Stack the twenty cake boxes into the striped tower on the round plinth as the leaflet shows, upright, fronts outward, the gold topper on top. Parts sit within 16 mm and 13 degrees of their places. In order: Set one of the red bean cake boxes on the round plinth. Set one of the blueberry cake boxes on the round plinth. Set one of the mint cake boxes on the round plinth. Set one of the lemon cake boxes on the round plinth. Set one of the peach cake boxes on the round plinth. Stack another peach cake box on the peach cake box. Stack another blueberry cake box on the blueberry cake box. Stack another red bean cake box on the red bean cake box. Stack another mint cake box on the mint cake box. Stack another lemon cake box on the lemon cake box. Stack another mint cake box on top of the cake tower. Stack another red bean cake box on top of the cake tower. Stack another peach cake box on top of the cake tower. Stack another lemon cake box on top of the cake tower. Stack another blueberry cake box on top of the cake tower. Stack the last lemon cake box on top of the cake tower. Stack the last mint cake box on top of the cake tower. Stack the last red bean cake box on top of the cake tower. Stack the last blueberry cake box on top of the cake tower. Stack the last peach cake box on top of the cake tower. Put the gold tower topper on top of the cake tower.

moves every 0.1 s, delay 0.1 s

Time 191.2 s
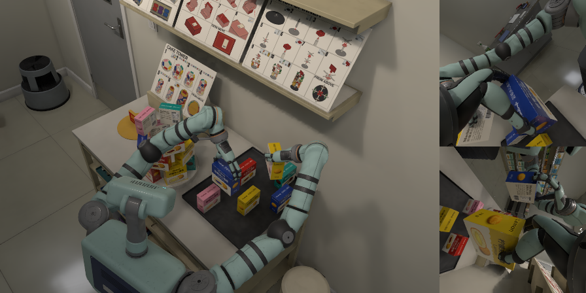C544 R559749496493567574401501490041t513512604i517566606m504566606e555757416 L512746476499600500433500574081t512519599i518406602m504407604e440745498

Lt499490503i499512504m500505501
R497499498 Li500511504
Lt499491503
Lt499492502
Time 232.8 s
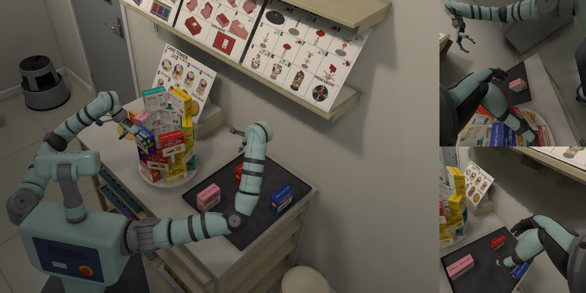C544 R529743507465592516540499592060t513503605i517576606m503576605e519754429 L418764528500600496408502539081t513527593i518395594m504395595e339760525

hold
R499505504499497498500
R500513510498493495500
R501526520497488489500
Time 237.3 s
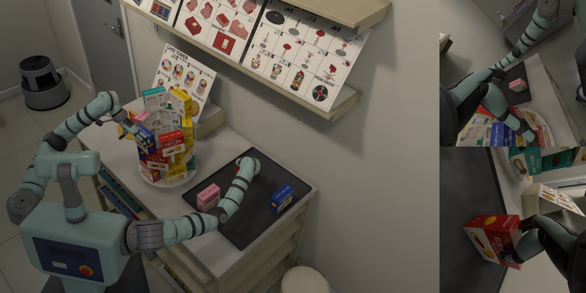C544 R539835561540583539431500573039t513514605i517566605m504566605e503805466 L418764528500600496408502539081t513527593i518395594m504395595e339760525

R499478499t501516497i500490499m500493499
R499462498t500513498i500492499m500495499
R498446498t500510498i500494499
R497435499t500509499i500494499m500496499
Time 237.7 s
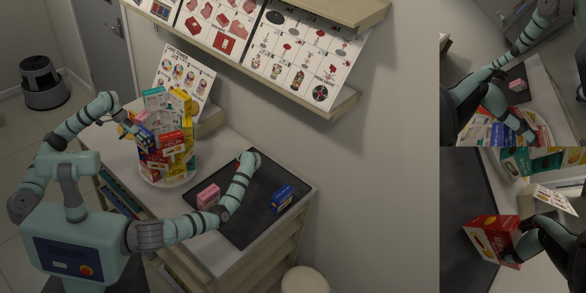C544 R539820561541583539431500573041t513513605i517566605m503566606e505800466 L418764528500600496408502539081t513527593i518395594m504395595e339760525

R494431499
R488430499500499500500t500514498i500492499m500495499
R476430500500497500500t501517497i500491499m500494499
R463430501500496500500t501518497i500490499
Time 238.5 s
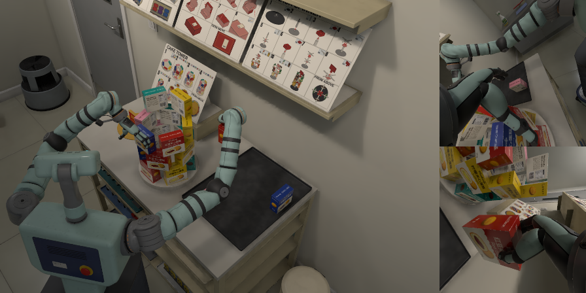C544 R511760562537583542424501565040t513513605i518566605m503566606e502770477 L418764528500600496408502539081t513527593i518395594m504395595e339760525

R444435501500494501500
R445441501500494500500t500515498i500491499
R446449501500494500500
R447458501501494500500t500514498
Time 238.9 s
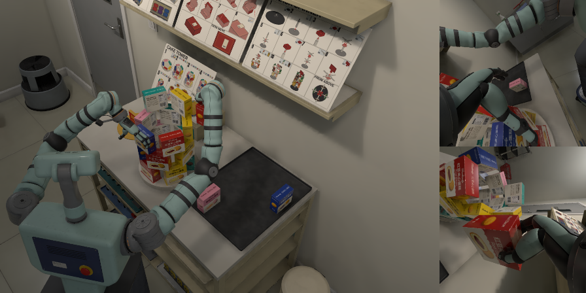C544 R488735563533583545418501558041t513513605i518566605m503566606e490751485 L418764528500600496408502539081t513527593i518395594m504395595e339760525

R453469501501495500500
R460479500500496500500i500492499
R469488500500496501500
R476494500501497501500
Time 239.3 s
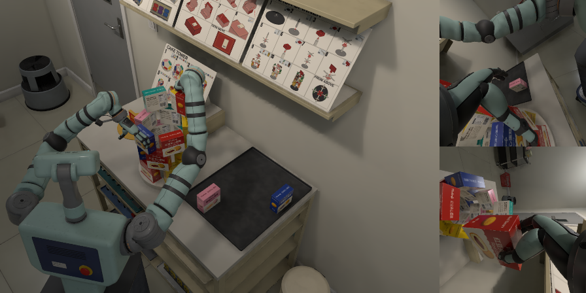C544 R470725563529583547415501552041t513513605i518566605m503566606e481743488 L418764528500600496408502539081t513527593i518395594m504395595e339760525

R485498499501498500500
R491499498
hold
hold
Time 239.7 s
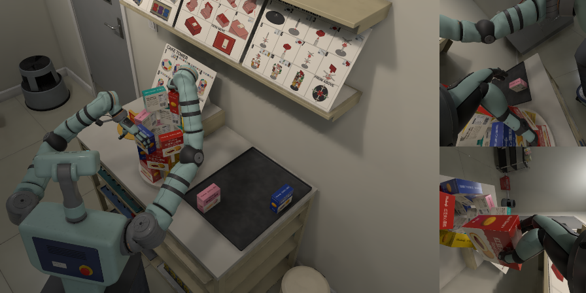C544 R466725564529583548414500551041t513513605i518566605m503566606e480744489 L418764528500600496408502539081t513527593i518395594m504395595e339760525

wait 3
R499499498
hold
Rt501513498i499492499
hold
hold
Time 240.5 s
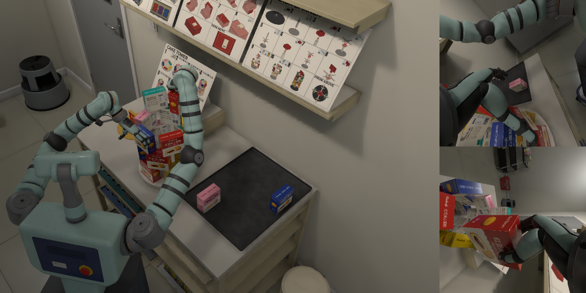C544 R466725564528583548414500551041t513513605i517566605m503566606e480744489 L418764528500600496408502539081t513527593i518395594m504395595e339760525

R498505499500499501500
R498514501500498501500
R499527501500498501500t500514498
R499537500
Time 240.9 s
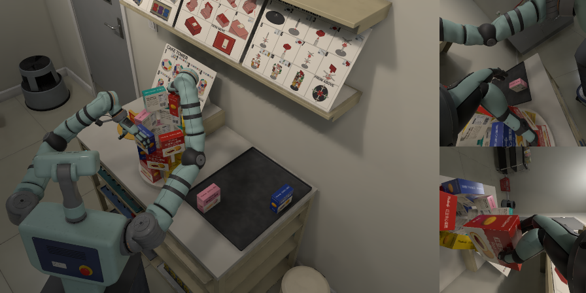C544 R465732564527583549413499549041t513513605i517566605m503566606e483751489 L418764528500600496408502539081t513527593i518395594m504395595e339760525

R499539498e512539502
R499537498e510535500
R499531498499499500500e508527498
R499524498
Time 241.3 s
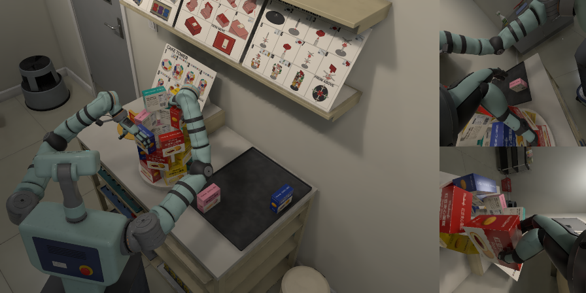C544 R465749564526583549413499548041t513513605i517566605m503566606e489766489 L418764528500600496408502539081t513527593i518395594m504395595e339760524

R498517499
R498512499
R499507499
Rt499511498i500494499m500496499
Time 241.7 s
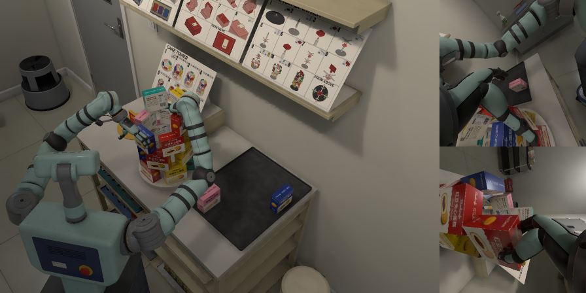C544 R465755564526583549412499548041t513513605i517566605m503566606e491771488 L418764528500600496408502539081t513527593i518395594m504395595e339760524

R499500498t500504500i500498500m500499500
Rt500499500i500501500m500501500
Rt500499500i500501500m500501500
Rt500498500i500502500m500502500
Rt500498500i500502500m500502500
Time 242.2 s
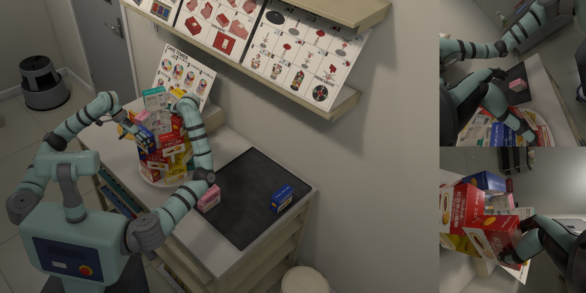C544 R465756564526583549412499548044t513511605i517568605m503568606e491771488 L418764528500600496408502539081t513527593i518395594m504395595e339760524

Rt500494500i500506500m500505500
Rt500492500i500508500m500508500
R499498499t500494500i500506500m500506500
R499496499
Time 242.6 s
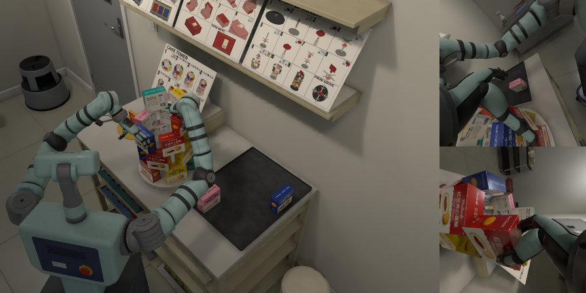C544 R465756564526583549412499548054t513506605i517573606m503572606e491771488 L418764528500600496408502539081t513527593i518395594m504395595e339760524

R499489499
R498479498
R498474498
R499474498
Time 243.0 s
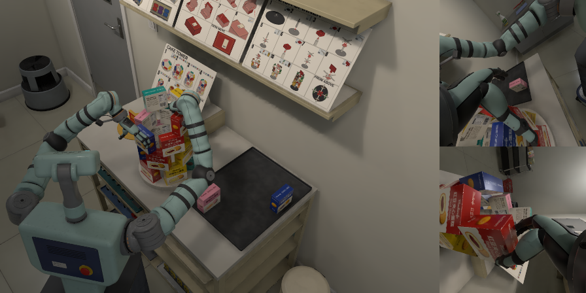C544 R465750564526584548412499548060t513503605i517576606m503575606e489765489 L418764528500600496408502539081t513527593i518395594m504395595e339760524

R498479499
R498486499
R499492499
hold
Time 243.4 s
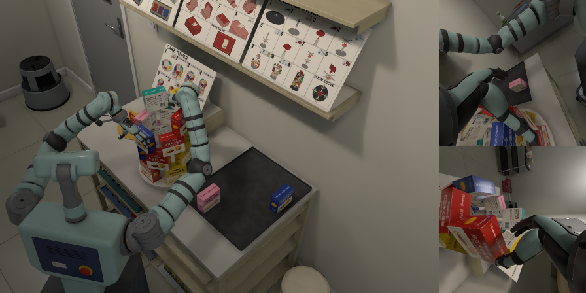C544 R465743564526584548412499548060t513503605i517576606m503575606e487760489 L418764528500600496408502539081t513527593i518395594m504395595e339760524

hold
R499498498
Lt500499501i500501501
Lt500496503i500505504m500503502
Lt501491507i500509507m500508506
Lt500487508i500512508m500511508
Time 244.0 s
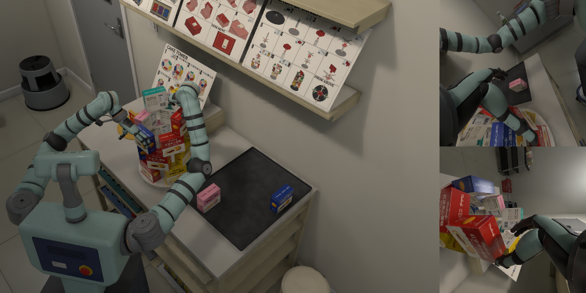C544 R465743564526583549412499548060t513503605i517576606m503575606e487760489 L418764528500600496408502539081t512525595i518397596m504396596e339760524

Lt499487507i500513507m500513508
Lt500491504i500509504
hold
hold
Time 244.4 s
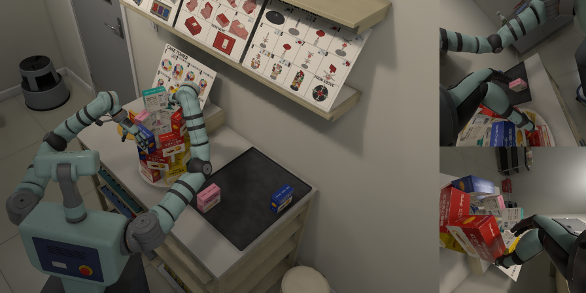C544 R465743564526583549412499548060t513503605i517576606m503575606e487760489 L418764528500600496408502539081t512512603i518411604m504409604e339760524

hold
B499499500
B496494500
B492486500
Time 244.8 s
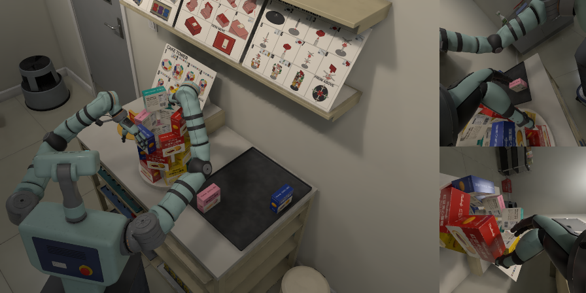C544 R465743564526584548412499548060t513503605i517576606m503575606e488760488 L418764528500600496408502539081t513510603i518411604m504410605e340760524

B487476500
B481468501
B477461501
B473454500
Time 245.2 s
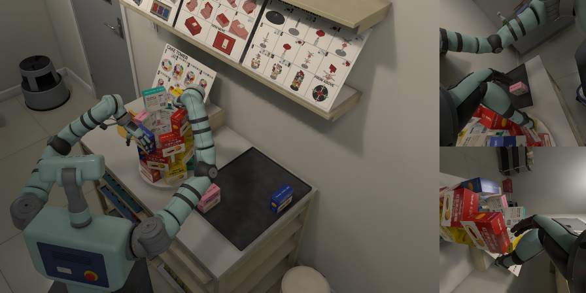C544 R475743556526584548412499548060t513503605i517576606m503575606e500760478 L428764520501600496408502539081t513510603i518411604m504410605e351760513

B470449500
B468446501
B467443501
B467442501
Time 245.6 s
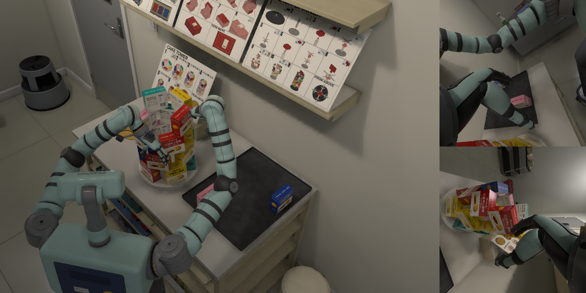C544 R495743538526583549412499548060t513503605i517576606m503575606e520760460 L448764502501600496408502539081t513510603i518411604m504410605e372760495

B468444501
B469447501
B471450501
B474455500
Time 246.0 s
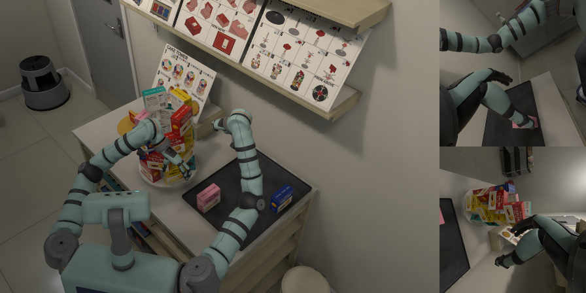C544 R516743519525584549412499548060t513503605i517576606m503575606e540760443 L469764483500600496408502539081t513510603i518411604m504410605e392760477

B478462500
B482470500
B487478500
B492487500
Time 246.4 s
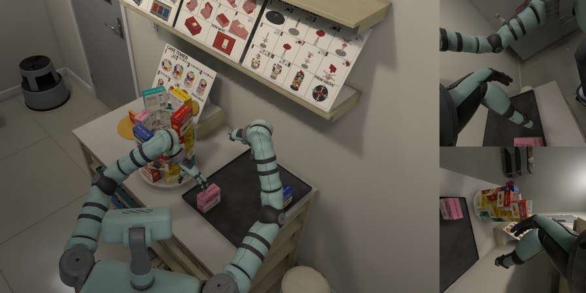C544 R530743507525583549412499548060t513503605i517576606m503575606e552760432 L483764471500600496408502539081t513510603i518411604m504410605e404760466

hold
hold
hold
hold
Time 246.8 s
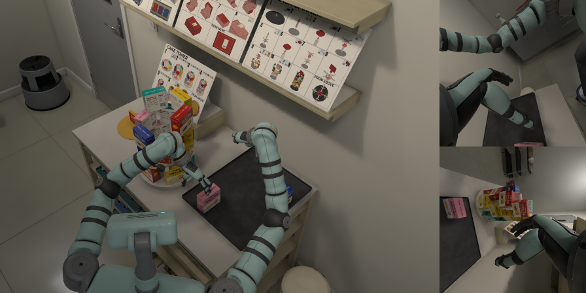C544 R531743506526583549412499548060t513503605i517576606m503575606e553760431 L484764470500600496408502539081t513510603i518411604m504410605e405760465

hold
hold
hold
hold
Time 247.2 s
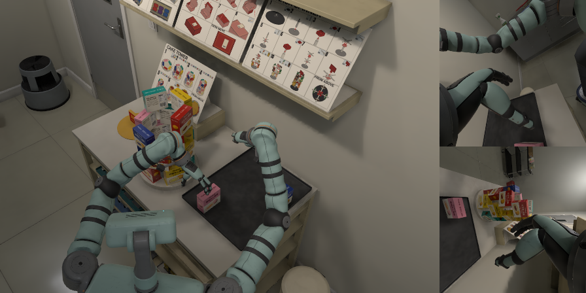C544 R531742506526583549412499548060t513503605i517576606m503575606e554760431 L484764470500600496408502539081t513510603i518411604m504410605e405760465

hold
hold
hold
hold
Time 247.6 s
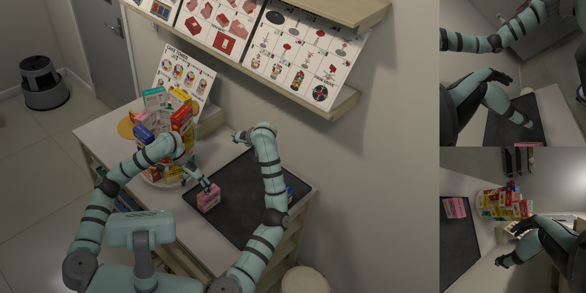C544 R531743506526584549412499548060t513503605i517576606m503575606e554760431 L484764470500600496408502539081t513510603i518411604m504410605e405760465

hold
hold
hold
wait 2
R502503499 L500501501500495500500t500491501i500508501m500505500
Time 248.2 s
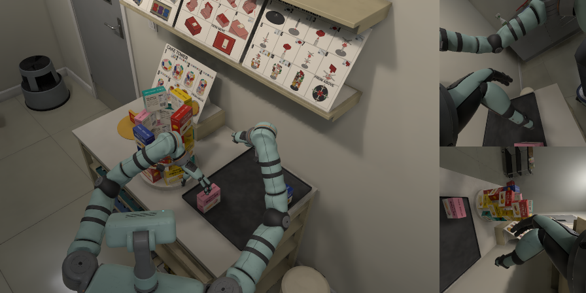C544 R531743506526584549412499548060t513503605i517576606m503575606e554760431 L484764470500600496408502539081t513510603i518411604m504410605e405760465

R505508500500501500500 L500506505499489500500t500490501i500509501m500510500
R511517502499503501500 L502512512497481501500i500508501m500513500
R516526503498504501500 L503518518496472501500t500493500i500506500m500506500
R520531504498504501500 L503522521495466500500i500505500m500505500
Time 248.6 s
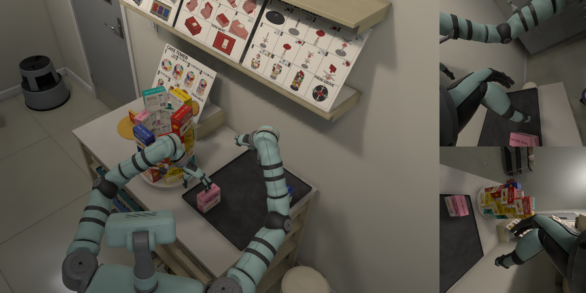C544 R536751507526584547414499551060t513503605i517576606m503575606e557766430 L485770475501600492401501511066t513500604i518421605m504422605e401762466

R521533505498504501500 L503523522495463500500t500491500i500505500m500502500
R521534505498504501500 L504524522495463499500t500499500i500501500
R521534504498504501500 L503524522496462498500
R522534504498504501500 L503525523496462497500
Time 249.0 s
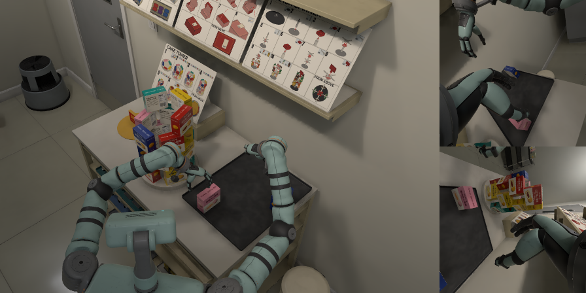C544 R546766510527586542417499556060t513503605i517576606m503575606e561775427 L487781485508599486411501455059t513496604i518425605m504424605e396765466

R522534505498505500500 L503524523496462497500e498507500
R521534505498505501500 L503524522497462496500e505507501
R521534505498504501500 L504525522497462496500
R521534505499504501500 L504525521498462495500
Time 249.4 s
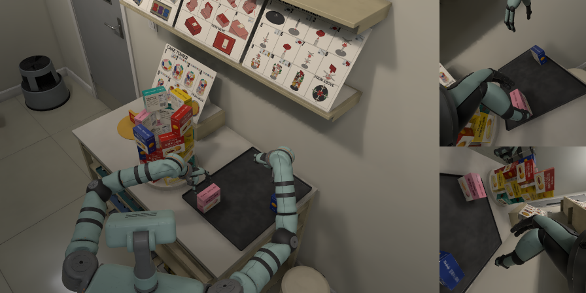C544 R555780512529588538421500561060t513503605i517576606m503575606e562782425 L489791495519597487443500418061t513497604i518424605m504424605e396767466

R521534505499505501500 L503524521499462495500
R521534505498505501500 L503524521499462495500
R522533505498504501500 L503524521500461495500
R521533504499504501500 L504524521501462495500
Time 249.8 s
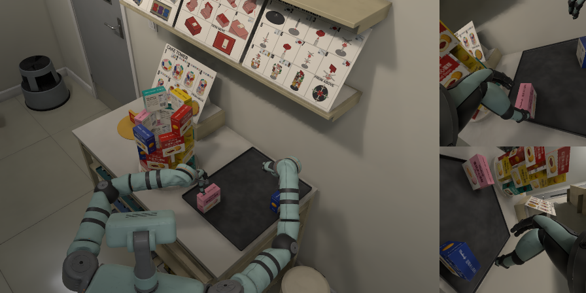C544 R565797515529590533425500566060t513503605i517576606m503575606e563788423 L491802505530595499497500400061t513497604i518424605m504424605e402768466

R520532504499504501500 L504523520502463495500
R518528504499504500500 L503521517502467496500
R515524503499504500500 L503518515503471497500
R511519502499503500500 L502514511503476497500
